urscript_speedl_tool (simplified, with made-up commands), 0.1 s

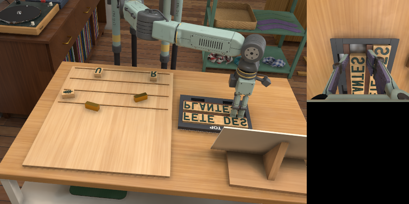R 323 691 809, 0 100 0, -12 0 -99, 50. Base. Camera 728, 2 64 77, 100 -3 0

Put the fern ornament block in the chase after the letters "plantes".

speedl(in_tool([0.003, 0.004, -0.044, 0.00, 0.00, 0.00]), a=5)
rq_move(130)
set_base([0.000, 0.000, 0.00])
